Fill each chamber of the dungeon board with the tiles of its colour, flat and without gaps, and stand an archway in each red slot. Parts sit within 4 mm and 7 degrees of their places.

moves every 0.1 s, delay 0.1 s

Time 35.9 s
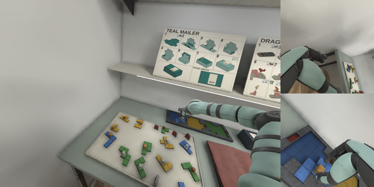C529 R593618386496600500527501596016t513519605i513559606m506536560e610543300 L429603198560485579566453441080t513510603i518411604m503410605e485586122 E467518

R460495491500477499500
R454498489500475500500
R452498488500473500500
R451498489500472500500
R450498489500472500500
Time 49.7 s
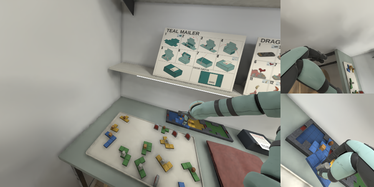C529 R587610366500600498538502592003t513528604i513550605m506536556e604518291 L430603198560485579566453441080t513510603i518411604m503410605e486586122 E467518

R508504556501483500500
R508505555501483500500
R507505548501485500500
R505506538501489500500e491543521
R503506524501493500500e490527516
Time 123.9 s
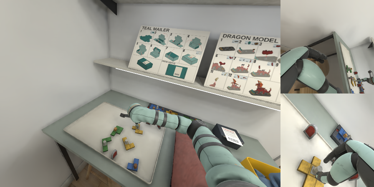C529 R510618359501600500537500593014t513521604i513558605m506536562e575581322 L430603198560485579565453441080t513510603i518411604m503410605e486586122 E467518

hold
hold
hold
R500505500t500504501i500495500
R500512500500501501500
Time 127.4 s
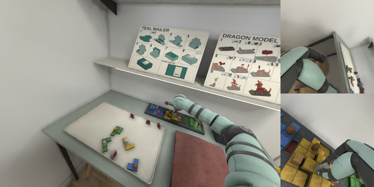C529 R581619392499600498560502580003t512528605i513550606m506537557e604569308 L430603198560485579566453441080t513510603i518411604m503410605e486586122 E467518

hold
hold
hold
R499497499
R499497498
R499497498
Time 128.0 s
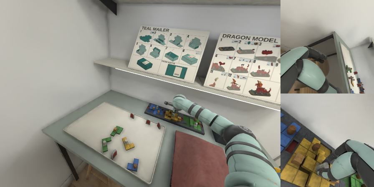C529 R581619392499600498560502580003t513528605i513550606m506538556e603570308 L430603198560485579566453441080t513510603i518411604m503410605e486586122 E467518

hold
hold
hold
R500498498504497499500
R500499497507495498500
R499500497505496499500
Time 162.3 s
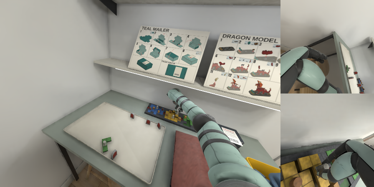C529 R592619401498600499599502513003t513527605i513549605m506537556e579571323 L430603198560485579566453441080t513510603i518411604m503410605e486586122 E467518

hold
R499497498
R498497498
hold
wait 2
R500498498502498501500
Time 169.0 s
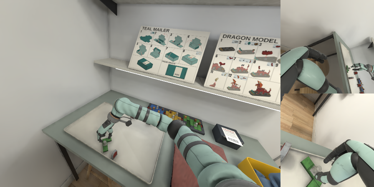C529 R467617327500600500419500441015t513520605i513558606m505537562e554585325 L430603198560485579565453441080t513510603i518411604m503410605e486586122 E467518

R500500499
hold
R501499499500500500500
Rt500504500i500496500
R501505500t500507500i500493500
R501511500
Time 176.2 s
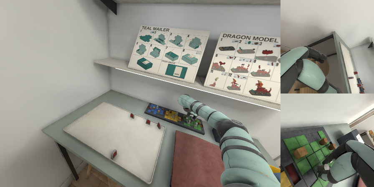C529 R609622380500600493600499491008t513524604i513552606m505537556e599567312 L430603198560485578566453441080t513510603i518411604m503410605e486586122 E467518

R495480498500496501500t499488500i499513500
R491479496500492500500t500493500m500500504
R483485494501484500500
R474493493501475500500t500499500m500500502
R467497491501468501500
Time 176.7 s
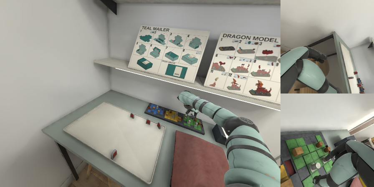C529 R605613379501600493600500506027t513512605i512567606m505537561e603560310 L430603198560485578565453441080t513510603i518411604m503410605e486586122 E467518

R462498489501463501500
R460498489501461501500e511481486
R460498489501461502500e509481487
R460498489500461502500e505479490
R460498489500461502500e501475492
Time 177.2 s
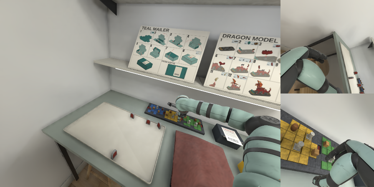C529 R585613375504600497574499568028t513511605i512567606m505536562e610550302 L430603198560485578565453441080t513510603i518411604m503410605e486586122 E467518

R460498490501461502500
R460498490501461502500
R459498489500461503500
R460498490499461503500
R465499492500465502500
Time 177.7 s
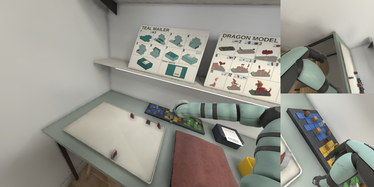C529 R563613369503600500508500600028t513511605i512567606m505536562e609537299 L430603198560485579566453441080t513510603i518411604m503410605e486586122 E467518

R470500493500470502500
R478501495500478502500
R487501497500487502500
R494500498500494501500
hold
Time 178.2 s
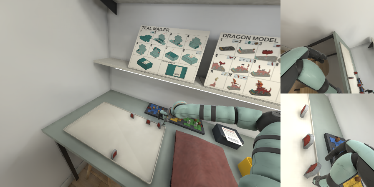C529 R548614365500600500460500592028t513511605i512567606m505536562e610543299 L430603198560485579566453441080t513510603i518411604m503410605e486586122 E467518

hold
hold
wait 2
R501498500
hold
hold
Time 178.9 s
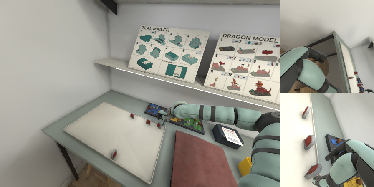C529 R548615366500600500459500591028t513511605i512567606m505536562e610544299 L430603198560485579566453441080t513510603i518411604m503410605e486586122 E467518

hold
R500507499500502500500t500506500i501494500
R499515499500503500500
R499516500i500493500
R500512500t500504500i500493500
R500505499t500504500i500493500
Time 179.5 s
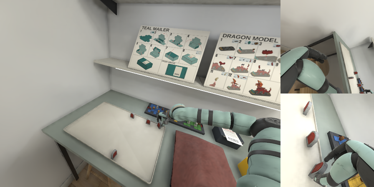C529 R548620366500600499461500592020t513516605i513562606m505536562e611552300 L430603198560485579566453441080t513510603i518411604m503410605e486586122 E467518

Rt500500499i500497500
Rt500504499i500494498
Rt500509498i501490497m500500498
R500497499t501512498i502489497m500500497
R500494499
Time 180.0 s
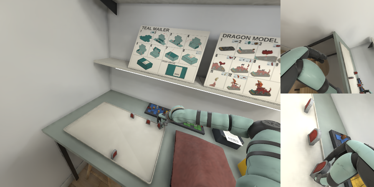C529 R548622366500600500461500592018t513516604i512557605m506536562e612554300 L430603198560485579565453441080t513510603i518411604m503410605e486586122 E467518

R500491499t501512498m500500497
R499489501500501500500
R497488509500505500500m500500497
R495488519500509500500
R491488531500514500500
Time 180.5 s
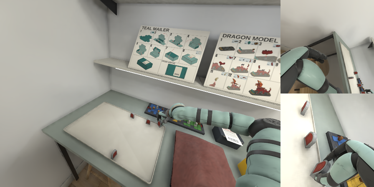C529 R548618368500600500464500593017t513517604i514557605m506536557e611553301 L430603198560485579566453441080t513510603i518411604m503410605e486586122 E467518

R488488543500519500500m500500498
R485488550500522500500
R484488554500524499500
R483488555500524499500t502512498m500501498
R483489553501524499500
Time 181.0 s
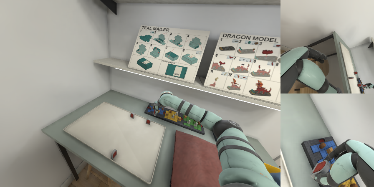C529 R541613392500600498500502600017t513517604i514557605m506537554e593570316 L430602198560485579566453441080t513510603i518411604m503410605e486586122 E467518

R485494548501522500500
R488499540501518500500
R492506527502513499500
R496512515502508499500
R499513507
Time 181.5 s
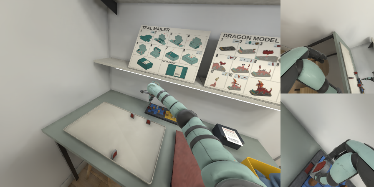C529 R534612416499600496535504593017t514517604i513557605m506538553e560571328 L430603198560485579566453441080t513510603i518411604m503410605e486585122 E467518

R501510501
R501505499
hold
hold
hold
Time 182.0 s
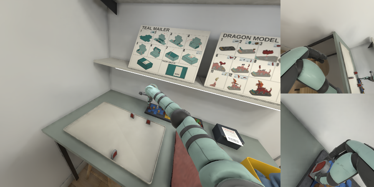C529 R533617418499600498538503592017t514517604i513557605m506537553e555572328 L430602198560485579565453441080t513510603i518411604m503410605e486585122 E467518

R501499499500500499500
R502500499499500499500
R501501498
R501502498
R501503499
R500503499
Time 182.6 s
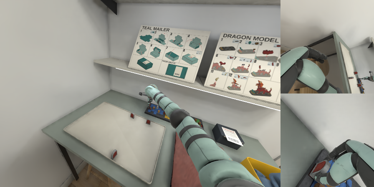C529 R534619418500600497538503592017t514517604i513557605m506537553e554572328 L430602198560485578565453441080t513510603i518411604m503410605e486585122 E467518

R500501498
hold
R500498499
R500498499
hold
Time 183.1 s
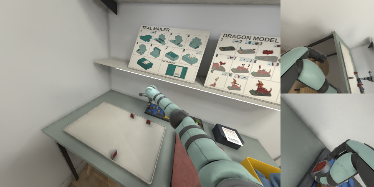C529 R534620418500600497538503592017t514517604i513557605m506537553e553572328 L430602198560485578565453441080t513510603i518411604m503410605e486585122 E467518

Rt500509498i500492498
R500499498501500499500t500503500i500497500
R500501498t500499500i500501500
R500500499501500499500t500499500i501501500
Rt500498500i500502500
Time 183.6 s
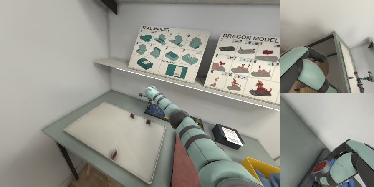C529 R534620418501600498538502592018t513517605i513558606m506537553e554573328 L430602198560485578565453441080t513510603i518411604m503410605e486585122 E467518

Rt500498500i500502500
Rt500495500i500507500m500500501
R501496498t500495500i500508500m500499505
R501493498t500497500m500500505
R500489499m500500505
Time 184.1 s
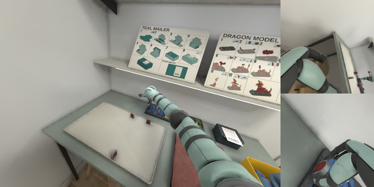C529 R534620418501600498538501592027t513512605i513565606m506537554e554573328 L430602198560485578565453441080t513510603i518411604m503410605e486585122 E467518

R499484498m500500505
R497480495500497500500
R493478492500492500500
R487485486500484500500m500500501
R480493478500475501500
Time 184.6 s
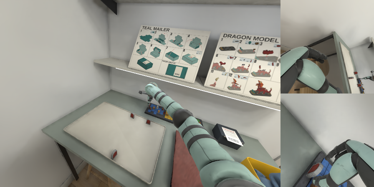C529 R532612417502600498533501595029t513511605i513568606m506537561e558571328 L430602198560485578565453441080t513510603i518411604m503410605e486585122 E467518

R475497472500469501500e530506493
R471499469500465501500e526504493
R469499468500462501500
R468499467499462501500
R468498468499462501500
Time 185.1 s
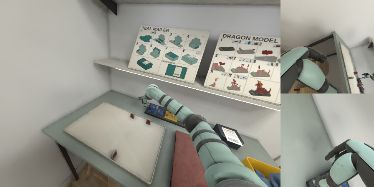C529 R518611402502600500474500596029t513511605i513568606m506537562e573575325 L430603198560485578565453441080t513510603i518411604m503410605e486586122 E467518

R469499468500463501500
R472502471500466501500
R476506475499471501500
R483507483499479501500
R490506489499487501500
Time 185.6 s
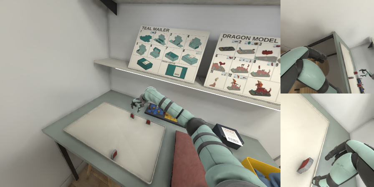C529 R502613387501600501420500561029t513511605i513568606m506537562e574578323 L430603198560485578565453441080t513510603i518411604m503410605e486586122 E467518

R495502494
R499499498
hold
hold
R500507499t499503500i499498500
R499516499500501500500t499505500i499495500
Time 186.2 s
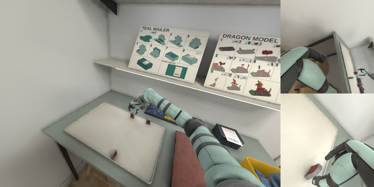C529 R500615384500600500414500551029t513511605i513568606m506537562e572580323 L430603198560485579566453441080t513510603i518411604m503410605e486586122 E467518

R500516499t500505500i500495500
R501512499t500505500i500494500
R500506499t500505500i500493500
Rt500504500i500493500
Rt500501500
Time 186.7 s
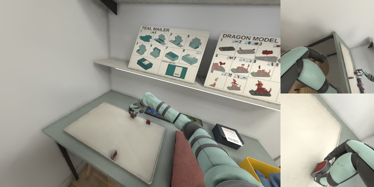C529 R500622384500600500414500552020t513516605i513561606m506537562e572584322 L430603198560485579565453441080t513510603i518411604m503410605e486586122 E467518

R501497499t501504499i501495499
R506492499500502500500t500509498i501491497m500500498
R514484500500506500500t501512497i502489496m500500497
R527475501500511500500
R539470501500515500500t501512498i501489498m500500497
